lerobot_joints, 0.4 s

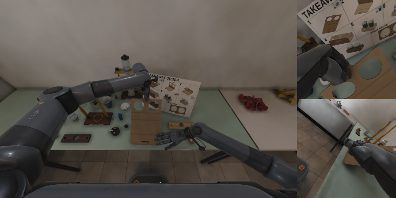R joints 1 62 -40 120 91 -47 -68, 340 -145 847, 0 20 -98, -2 98 20, 29, tips 64 99 76, 33 140 100, 6 150 105, -21 138 104. L joints 68 36 -70 89 70 -78 58, 582 14 1012, -47 0 -88, -87 14 46, 0, tips 16 -41 123, 24 -55 124, 6 -54 123, -14 -42 57. Torso joints 775. Base. Head 0 49. Camera 128 0 1527, 66 0 -75, 0 -100 0
{"right_j1.pos": 1.2, "right_j2.pos": 62.1, "right_j3.pos": -40.3, "right_j4.pos": 119.6, "right_j5.pos": 91.2, "right_j6.pos": -46.8, "right_j7.pos": -68.5, "right_grip.pos": 30, "right_thumb_x.pos": 64.0, "right_thumb_y.pos": 99.3, "right_thumb_z.pos": 75.7, "right_index_x.pos": 32.9, "right_index_y.pos": 139.6, "right_index_z.pos": 99.8, "right_middle_x.pos": 5.6, "right_middle_y.pos": 149.6, "right_middle_z.pos": 104.9, "right_ring_x.pos": -21.1, "right_ring_y.pos": 137.5, "right_ring_z.pos": 103.7, "left_j1.pos": 67.8, "left_j2.pos": 36.2, "left_j3.pos": -70.0, "left_j4.pos": 88.6, "left_j5.pos": 70.0, "left_j6.pos": -77.5, "left_j7.pos": 58.2, "left_grip.pos": 0, "left_thumb_x.pos": 16.4, "left_thumb_y.pos": -40.5, "left_thumb_z.pos": 122.5, "left_index_x.pos": 24.2, "left_index_y.pos": -55.2, "left_index_z.pos": 124.4, "left_middle_x.pos": 5.6, "left_middle_y.pos": -53.7, "left_middle_z.pos": 123.4, "left_ring_x.pos": -13.5, "left_ring_y.pos": -42.4, "left_ring_z.pos": 56.6, "t1.pos": 775.4, "forward.pos": 0.0, "left.pos": 0.0, "turn_left.pos": 0.0, "pan.pos": 0.0, "tilt.pos": 48.8}

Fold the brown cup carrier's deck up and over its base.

{"right_j1.pos": 0.8, "right_j2.pos": 60.5, "right_j3.pos": -41.7, "right_j4.pos": 118.6, "right_j5.pos": 88.3, "right_j6.pos": -44.8, "right_j7.pos": -66.7, "right_grip.pos": 29, "right_thumb_x.pos": 57.7, "right_thumb_y.pos": 103.9, "right_thumb_z.pos": 73.7, "right_index_x.pos": 33.7, "right_index_y.pos": 142.9, "right_index_z.pos": 96.7, "right_middle_x.pos": 5.6, "right_middle_y.pos": 153.2, "right_middle_z.pos": 101.2, "right_ring_x.pos": -21.5, "right_ring_y.pos": 144.7, "right_ring_z.pos": 96.8, "left_j1.pos": 67.9, "left_j2.pos": 36.1, "left_j3.pos": -70.1, "left_j4.pos": 88.6, "left_j5.pos": 70.2, "left_j6.pos": -77.6, "left_j7.pos": 56.8, "left_grip.pos": 0, "left_thumb_x.pos": 20.0, "left_thumb_y.pos": -64.0, "left_thumb_z.pos": 112.0, "left_index_x.pos": 23.2, "left_index_y.pos": -40.6, "left_index_z.pos": 118.4, "left_middle_x.pos": 5.6, "left_middle_y.pos": -43.2, "left_middle_z.pos": 118.4, "left_ring_x.pos": -13.3, "left_ring_y.pos": -41.7, "left_ring_z.pos": 57.1, "t1.pos": 775.4, "forward.pos": 0.1, "left.pos": 0.0, "turn_left.pos": 0.0, "pan.pos": 0.0, "tilt.pos": 48.8}
